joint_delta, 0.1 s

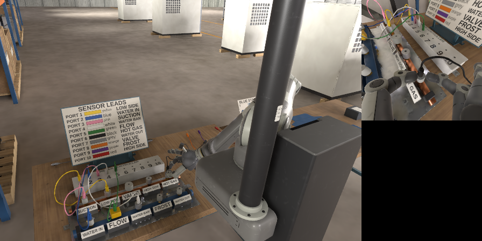R joints 61 83 36 115 81 20 -107, 549 41 90, 48 67 -57, 81 -59 0, 18, tips 0 -22 158, 30 122 159, 0 20 160, -30 121 161. Torso joints 983. Base. Camera -364 541 898, 76 -47 -45, -51 -86 3

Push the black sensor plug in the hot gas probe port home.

R500500501500502499499501t500499500i500503498m500500500r500504497 B500500500
